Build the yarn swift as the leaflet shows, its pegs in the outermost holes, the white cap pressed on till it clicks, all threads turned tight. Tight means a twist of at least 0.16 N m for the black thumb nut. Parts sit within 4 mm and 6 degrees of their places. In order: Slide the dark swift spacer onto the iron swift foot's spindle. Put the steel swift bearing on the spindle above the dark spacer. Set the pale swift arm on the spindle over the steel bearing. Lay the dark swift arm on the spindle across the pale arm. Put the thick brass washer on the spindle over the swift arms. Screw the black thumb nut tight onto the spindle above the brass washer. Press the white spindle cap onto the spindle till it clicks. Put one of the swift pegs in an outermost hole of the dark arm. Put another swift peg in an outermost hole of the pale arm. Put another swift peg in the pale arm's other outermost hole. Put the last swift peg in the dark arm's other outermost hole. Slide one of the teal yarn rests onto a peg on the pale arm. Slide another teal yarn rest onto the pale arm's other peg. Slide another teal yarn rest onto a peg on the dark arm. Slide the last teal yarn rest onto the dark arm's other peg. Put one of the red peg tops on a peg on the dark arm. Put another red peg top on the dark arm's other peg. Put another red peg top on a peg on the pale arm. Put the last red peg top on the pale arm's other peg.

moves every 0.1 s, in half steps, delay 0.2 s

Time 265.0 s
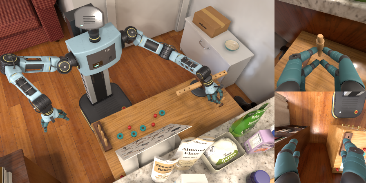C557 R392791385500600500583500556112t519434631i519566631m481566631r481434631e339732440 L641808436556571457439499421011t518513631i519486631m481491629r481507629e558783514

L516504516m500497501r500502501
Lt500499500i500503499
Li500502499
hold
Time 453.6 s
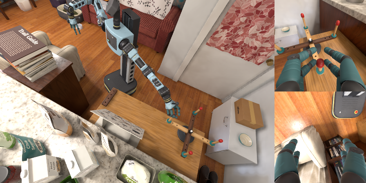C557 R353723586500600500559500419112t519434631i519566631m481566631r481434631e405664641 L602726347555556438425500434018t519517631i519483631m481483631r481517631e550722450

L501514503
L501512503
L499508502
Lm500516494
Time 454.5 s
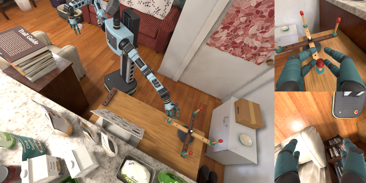C557 R353723586500600500559500419112t519434631i519566631m481566631r481434631e405664641 L602729347555556438425500434020t519518631i519482631m481482631r481517631e550723451

Lm500502497r500498497
Lm500501498r500499498
Lm500500499r500501499
Lm500499500r500503500
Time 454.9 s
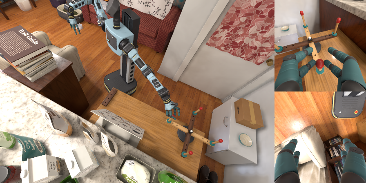C557 R353723585500600500559500419112t519434631i519566631m481566631r481434631e405664641 L602729347555556438425500434037t519527631i519474631m481480629r481518628e550723451

Lm500498501r500504501
Lm500496501r500505502
Lm500494502r500506503
Lr500505502
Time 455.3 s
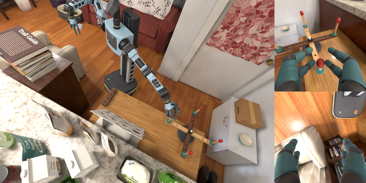C557 R353723586500600500559500419112t519434631i519566631m481566631r481434631e405664641 L602729347555556438425500434037t519527631i519473631m481478629r481521629e550723451

Lr500504501
Lm500498501
hold
hold
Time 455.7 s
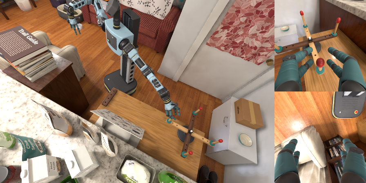C557 R353723586500600500559500419112t519434631i519566631m481566631r481434631e405664641 L602729347555556438425500434037t519527631i519473631m481474631r481526631e550723451

hold
hold
hold
L497476505t500507500i500493500m500493500r500507500e506492501
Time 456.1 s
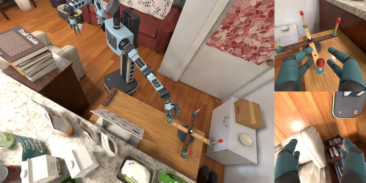C557 R353723586500600500559500419112t519434631i519566631m481566631r481434631e405664641 L602729347555556438425500434037t519527631i519473631m481473631r481527631e550723451

L492452509t500511500i500489500m500489500r500511500e509486500
L480438516
L466436524
L445442538
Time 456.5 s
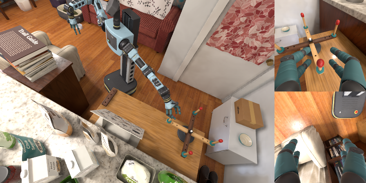C557 R353723585500600500559500419112t519434631i519566631m481566631r481434631e405664641 L600723349555556438425500434055t519536631i519465631m481464631r481535631e551721451

L425450552
L409460568499500502500e503534536
L406472578e503534540
L413484582e502534542
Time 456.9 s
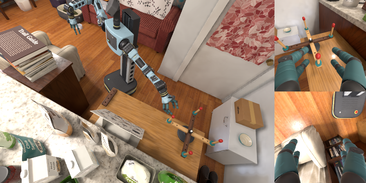C557 R353723585500600500559500419112t519434631i519566631m481566631r481434631e405664641 L588713358555555437425500434059t519538631i519463631m481462631r481537631e551726455

L425494577e497532537
L443502565e496526532
L459506548e497520526
L477506528
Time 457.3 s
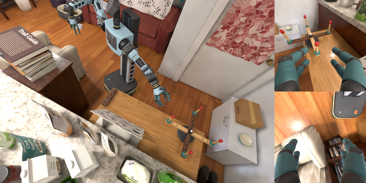C557 R353723586500600500559500419112t519434631i519566631m481566631r481434631e405664641 L574711372555555437425499434059t519538631i519463631m481462631r481537631e551732463

hold
hold
L499500502
hold
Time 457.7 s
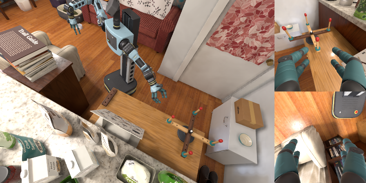C557 R353723586500600500559500419112t519434631i519566631m481566631r481434631e405664641 L571712375554556437425500434059t519538631i519463631m481462631r481537631e551733465

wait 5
L503500499
hold
hold
hold
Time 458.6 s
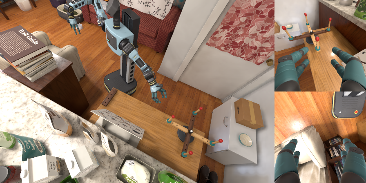C557 R353723586500600500559500419112t519434631i519566631m481566631r481434631e405664641 L571712375554556437425500434059t519538631i519463631m481462631r481537631e551733465

hold
L499500502
hold
hold
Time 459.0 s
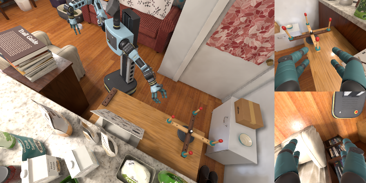C557 R353723586500600500559500419112t519434631i519566631m481566631r481434631e405664641 L571712375554556437425500434059t519538631i519463631m481462631r481537631e551733465

hold
hold
hold
hold
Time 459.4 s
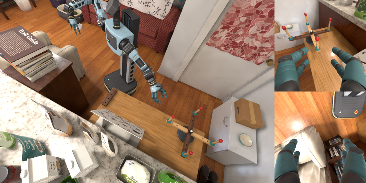C557 R353723586500600500559500419112t519434631i519566631m481566631r481434631e405664641 L571712375554556437425500434059t519538631i519463631m481462631r481537631e551733465

done
